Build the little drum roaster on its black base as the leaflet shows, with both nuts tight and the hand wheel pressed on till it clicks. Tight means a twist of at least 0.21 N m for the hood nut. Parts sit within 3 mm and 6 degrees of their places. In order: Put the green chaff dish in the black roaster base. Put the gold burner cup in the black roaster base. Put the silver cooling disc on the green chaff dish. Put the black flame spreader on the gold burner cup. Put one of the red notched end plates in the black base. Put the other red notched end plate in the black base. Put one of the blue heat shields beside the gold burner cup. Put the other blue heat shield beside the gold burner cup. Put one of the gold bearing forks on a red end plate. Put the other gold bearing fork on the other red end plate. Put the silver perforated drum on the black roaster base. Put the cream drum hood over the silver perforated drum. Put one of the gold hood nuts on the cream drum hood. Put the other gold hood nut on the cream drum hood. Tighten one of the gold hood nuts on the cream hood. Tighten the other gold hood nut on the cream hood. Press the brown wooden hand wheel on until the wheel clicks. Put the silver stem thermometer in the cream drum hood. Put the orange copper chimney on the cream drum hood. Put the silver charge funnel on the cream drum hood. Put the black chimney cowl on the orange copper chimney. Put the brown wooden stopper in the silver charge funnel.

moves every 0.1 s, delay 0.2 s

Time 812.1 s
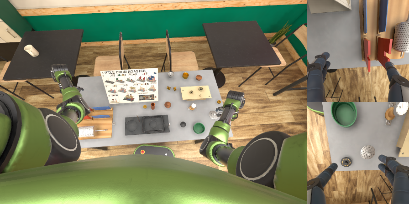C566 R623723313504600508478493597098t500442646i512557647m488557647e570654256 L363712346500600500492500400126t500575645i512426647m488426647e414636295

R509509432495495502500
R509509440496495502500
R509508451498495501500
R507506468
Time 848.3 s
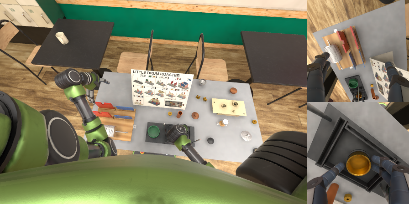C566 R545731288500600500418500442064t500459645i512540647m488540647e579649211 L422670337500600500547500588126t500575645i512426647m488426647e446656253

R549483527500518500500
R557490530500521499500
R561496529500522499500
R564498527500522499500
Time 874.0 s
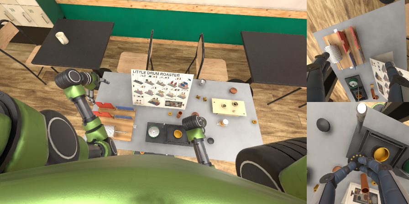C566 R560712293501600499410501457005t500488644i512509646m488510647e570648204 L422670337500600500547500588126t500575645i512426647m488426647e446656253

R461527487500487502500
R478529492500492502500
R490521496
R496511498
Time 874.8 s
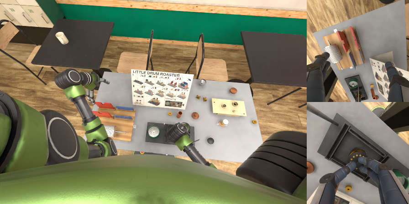C566 R545722288500600500419500441005t500488644i512509646m488510647e581648209 L422670337500600500547500588126t500575645i512426647m488426647e446656253

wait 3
R501501500
R501503501499500502500
R501504501498501503500
R501505501498501503500
R501504501
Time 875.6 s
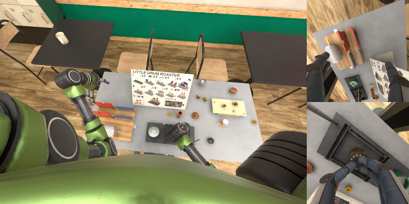C566 R545722288499600499419499441005t500488644i512509646m488510647e581648209 L422670337500600500547500588126t500575645i512426647m488426647e446656253

hold
R500502499
R500504499
R500505499
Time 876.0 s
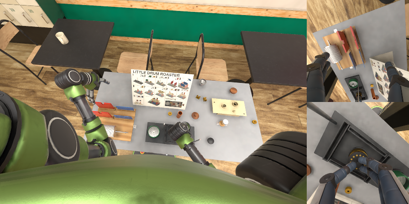C566 R545724288497600497419496442005t500488644i512509646m488510647e579649209 L422670337500600500547500588126t500575645i512426647m488426647e446656253

R500506499
R500505499
R500504499
hold
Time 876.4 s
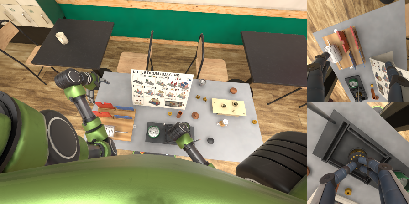C566 R545725288497600497419496442005t500488644i512509646m488510647e579649209 L422670337500600500547500588126t500575645i512426647m488426647e446656253

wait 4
R500501499
R501501499
hold
hold
hold
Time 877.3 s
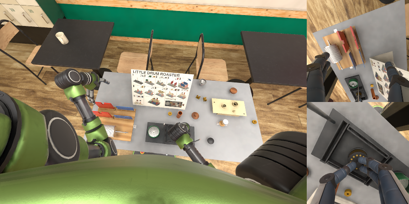C566 R545726288497600498419496442005t500488644i512509646m488510646e579649209 L422670337500600500547500588126t500575645i512426647m488426647e446656253

Rt500503499i500497499m500496499 Lt500492500i500509500m500509500
Rt500500501i500499500m500499500 Lt500488500i500512500m500512500
Rt500499500i500502500m500502500 Lt500489500i500511500m500511500
Rt500497500i500503500m500503500 Lt500489500i500511500m500511500
Rt500496500i500504500m500504500 Lt500489500i500511500m500511500
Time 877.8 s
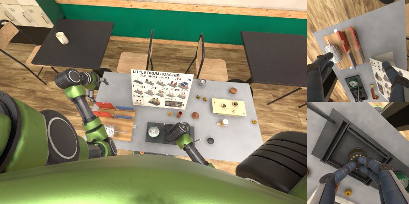C566 R546726288497600498419496442006t500487645i512509647m488511647e579649209 L422670337500600500547500588112t500566646i512436647m488436647e446656253

Rt500493500i500509500m500508500 Lt500489500i500511500m500511500
R500500499t500495500 Lt500489500i500511500m500511500
Lt500489500i500511500m500511500
Lt500489500i500511500m500511500
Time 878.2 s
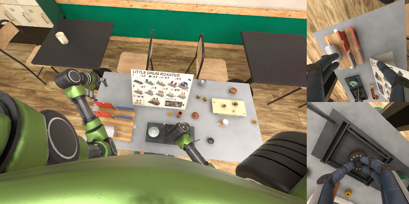C566 R546727288497600497419496442018t500481645i512516646m488517647e578649209 L422670337500600500547500588087t500553646i512449647m488449647e446656253

Lt500489500i500511500m500511500
Lt500489500i500512500m500512500
Lt500488500i500512500m500512500
Lt500487500i500512500m500512500
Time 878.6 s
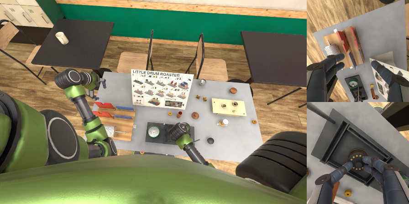C566 R546727288497600498419496442023t500479645i512520646m488520647e579649209 L422670337500600500547500588060t500539646i512462647m488462647e446656253

Lt500487500i500513500m500513500
Lt500496499i500504499m500504499
Lt500488496i500510497m500510497
Lt500496499i500503499m500503499
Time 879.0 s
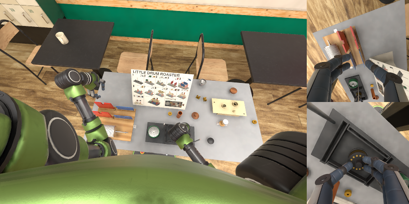C566 R546727288497600498419496442023t500479645i512520646m488520647e579649209 L422670337500600500547500588030t500524646i512477647m488477647e446656253

Lt500490497i500508498m500508498
Lt500502501i500500501m500500501
Lt500498500i500502500m500502500
R501492500 L499501499499498501500t500504502i500498501m500498501
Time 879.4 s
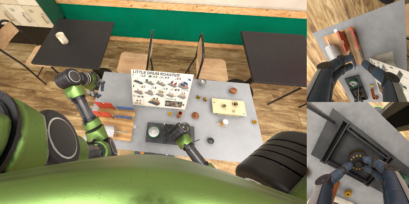C566 R546727288497600498419496442023t500479645i512520646m488520647e579649209 L422670337500600500547500588015t500516643i512483645m488483645e446656253

R501478500 L497505499499494501500i500498501m500498501
R509464505500501500500 L495509499497488502500
R522456512500503500500 L493514499496484502500
R536456520500506499500 L491518498495481502500
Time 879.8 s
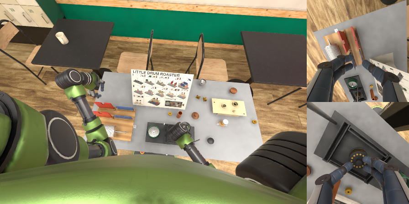C566 R546723288497600498419496442023t500479645i512520646m488520647e579649209 L421671337500600499544501590020t500519645i512482646m488482646e446656253

R545459526501507499500 L490522498495479502500
R550462530501508499500 L491531499496480502500
R553464531501508498500 L492543499496482502500
R554465531501509498500 L494553499497487501500
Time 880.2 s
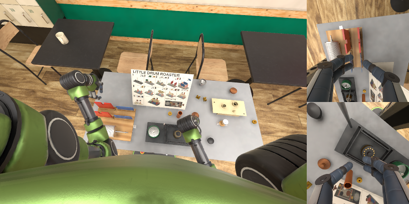C566 R557709295497600498415496447023t500479645i512520646m488520647e571649205 L418677336499600493523507597021t500519645i512481646m488481646e447656252

R555465531501509498500 L496558499
R555465531501508498500 L499553498
R555464531501508498500 L500542498
R554464531500508498500 L500528499501499501500
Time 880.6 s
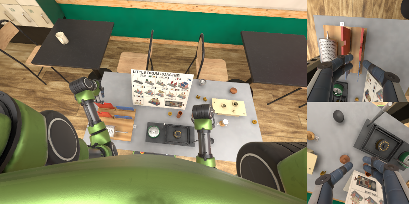C566 R574697306497600499411497455023t500479645i512520646m488520647e559652212 L417694336499599489510511599022t500520645i512481646m488481646e449656248

R553465531500509498500
R548469528500508498500 L501506499
R539475522500506498500 L501501499500500500500
R526483514
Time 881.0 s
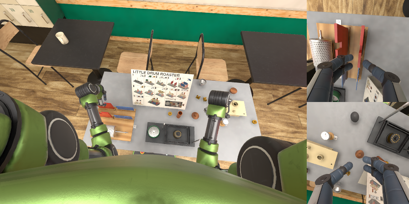C566 R592686317498600500407498464023t500479645i512520646m488520647e556655228 L416703336499599489509511599022t500520645i512481646m488481646e450656246

R514490507501502499500 L500499498
hold
R501498499
hold
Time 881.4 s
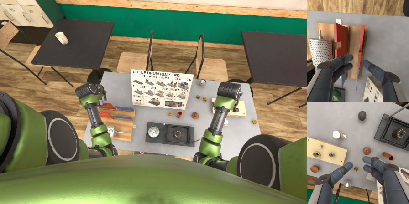C566 R600681322500600500405499468023t500479645i512520646m488520647e558656239 L416704336499599489509511599022t500520645i512481646m488481646e449656245

hold
hold
L500507500
L500514501
L500521501
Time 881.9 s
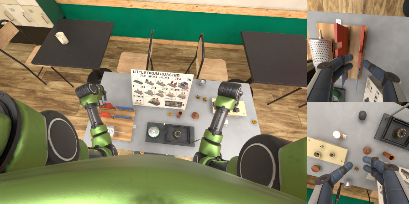C566 R600680322500600500405500468023t500479645i512520646m488520647e559656240 L416704336499599489509511599022t500520645i512481646m488481646e450656246

L500524500
L500521499
L500515499
L500509499
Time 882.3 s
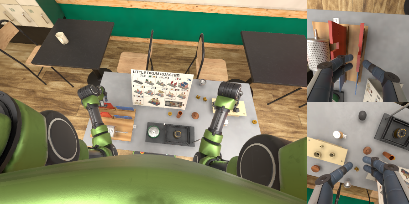C566 R600680322500600500405500468023t500479645i512520646m488520647e559656240 L416710336499599489509511599022t500520645i512481646m488481646e450656246

hold
L500501499
hold
hold
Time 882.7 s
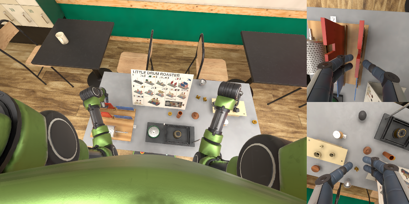C566 R600680322500600500405500468023t500479645i512520646m488520647e559656240 L416714336499599489509511599022t500520645i512481646m488481646e450656246

Lt500496500i500505500m500505500
hold
Lt500496500i500505500m500505500
Lt500496500i500505500m500505500
Lt500496500i500505500m500505500
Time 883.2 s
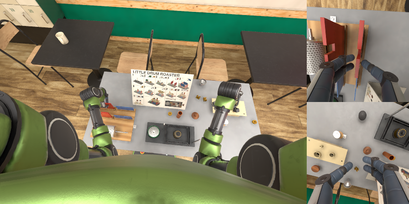C566 R600680322500600500405500468023t500479645i512520646m488520647e559656240 L416714336499599489509511599014t500516645i512485647m488485647e450656246

Lt500496500i500505500m500505500
Lt500496500i500505500m500505500
Lt500499500i500501500m500501500
Lt500492496i500507497m500506497
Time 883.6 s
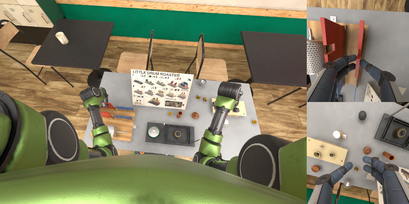C566 R600680322500600500405500468023t500479645i512520646m488520647e559656240 L416714336499599489509511599006t500512646i512490647m488490647e450656246

Lt500483491i500513493m500513493
Lt500477487i500518491m500518491
hold
L500490499
L500476499t500479489
L502458498501501500500i500518491
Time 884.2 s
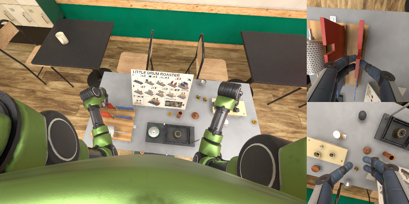C566 R600680322500600500405500468023t500479645i512520646m488520647e559656240 L416714336499599489509511599002t500510644i512491646m488491646e450656245

L505444496501502500500
L515439491500506500500
L528444484500512500500
L542454477500517501500
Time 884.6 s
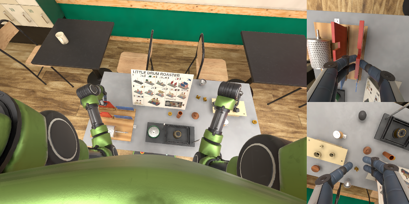C566 R600680322500600500405500468023t500479645i512520646m488520647e559656239 L417703336499599490510510599002t500510644i512491646m488491646e450656245

L551466471500521501500
L556475468500523501500
L558480467500525501500
L559482468500525500500
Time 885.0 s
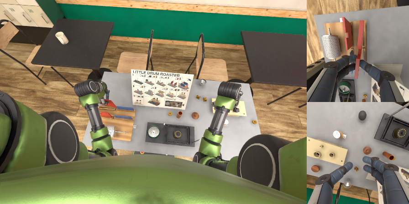C566 R600680322500600500405500468023t500479645i512520646m488520647e559656239 L428687330496600491525510596002t500510644i512491646m488491646e451656240

L559483468500525500500
L558483468500525500500
L558484467500525500500
L558484467500525500500
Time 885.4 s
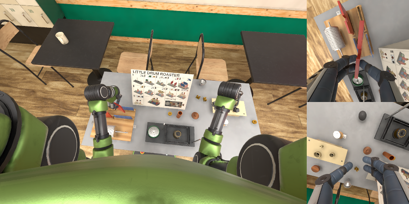C566 R600680322500600500405500468023t500479645i512520646m488520647e558656240 L447681321493599493551510586002t500510644i512491646m488491646e450654229

L559484467500525500500
L559483468500525500500
L558483468500525500500
L558483467500525500500
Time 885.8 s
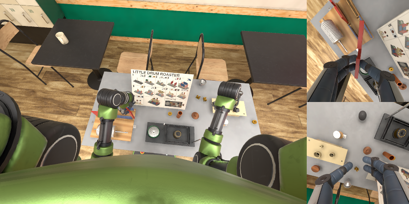C566 R600680322500600500405500468023t500479645i512520646m488520647e558656240 L467676311490599495573511568002t500510644i512491646m488491646e443653224

L558483467500524499500
L559483467500524499500
L559484467500525499500
L559484467501525500500
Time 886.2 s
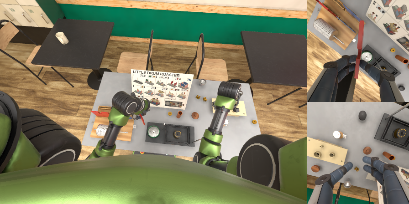C566 R600680322500600500405500468023t500479645i512520646m488520647e559656240 L486670301488599499588511545002t500510644i512491646m488491646e436653229

L559484467501525500500
L559489467501524500500
L558498467500524499500
L549515472500521499500
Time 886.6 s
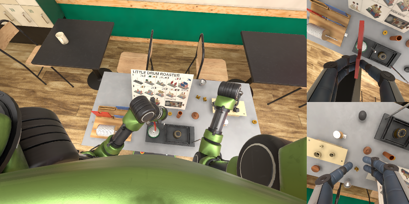C566 R600680322500600500405500468023t500479645i512520646m488520647e558656240 L505665291488599503597511519002t500510644i512491646m488491646e439655241

L535536480500515499500
L520555488500509499500
L509565494
L502570497
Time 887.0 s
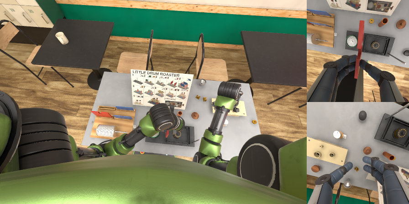C566 R600680322500600500405500468023t500479645i512520646m488520647e558656240 L521669283489599507599511496002t500510644i512491646m488491646e444656246

L499570499
L499564499
L499553499
L499537499
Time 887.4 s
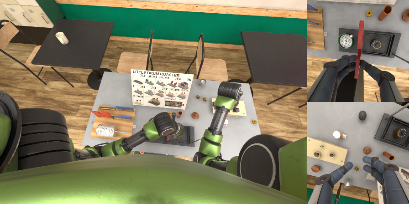C566 R600680322500600500405500468023t500479645i512520646m488520647e558656240 L524690282489599506599511492002t500510644i512491646m488491646e438655243

L499520499
hold
Lt500480490
hold
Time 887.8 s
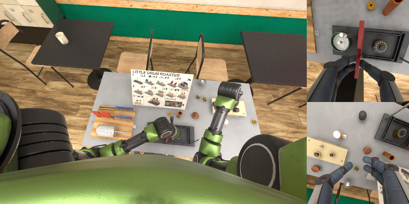C566 R600680322500600500405500468023t500479645i512520646m488520647e558656240 L524705282490599506599511492002t500510644i512491646m488491646e435655242

hold
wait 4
L499500499501500500500
L500501499503500501500
L500503500504500501500
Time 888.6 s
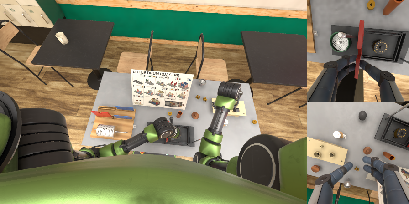C566 R600680322500600500405500468023t500479645i512520646m488520647e558656240 L524705282490599507599510492002t500510644i512491646m488491646e435655242

L500503500
L500504500
L500504499
L499504498501500500500
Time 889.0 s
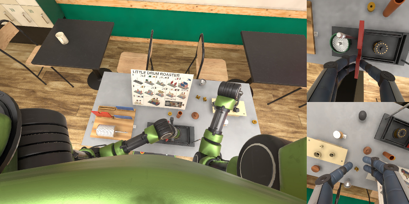C566 R600680322500600500405500468023t500479645i512520646m488520647e558656240 L524707282489599510599512492002t500510644i512491646m488491646e435655242

L499503497
L499502496
L499501496
L499501497
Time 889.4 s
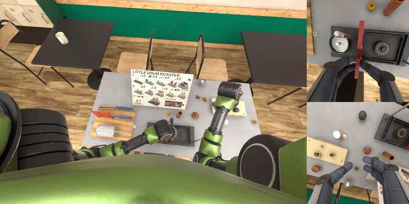C566 R600680322500600500405500468023t500479645i512520646m488520647e558656240 L524708282489599510599512493002t500510644i512491646m488491646e434655242

L499501499499500500500i500519490m500518491
L500501500498500500500
L500502502497500500500
L500503502
